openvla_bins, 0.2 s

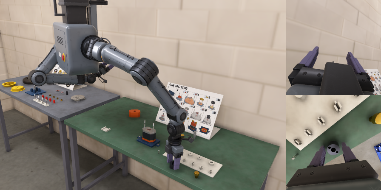R 158 358 1243, -2 94 35, 43 33 -84, 54. L -231 -253 1795, 74 -62 25, 52 31 -80, 94. Base. Camera 1640, 2 -94 -35

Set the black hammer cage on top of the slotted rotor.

128 129 129 128 128 128 40 128 128 128 128 128 128 255 128 128 128
